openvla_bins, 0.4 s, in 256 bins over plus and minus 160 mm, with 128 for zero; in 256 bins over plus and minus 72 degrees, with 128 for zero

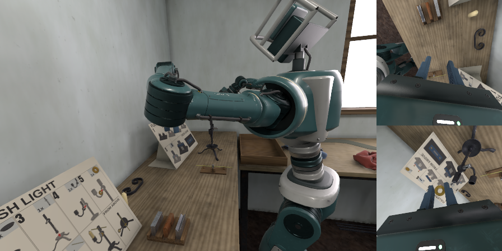R 186 -122 1152, -65 68 35, 47 71 -52, 25. L -63 12 672, 8 97 24, -74 -11 66, 40. Base. Camera 498, -7 -97 -25

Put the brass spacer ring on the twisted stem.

141 135 115 107 146 139 1 128 128 128 128 128 128 94 128 128 128
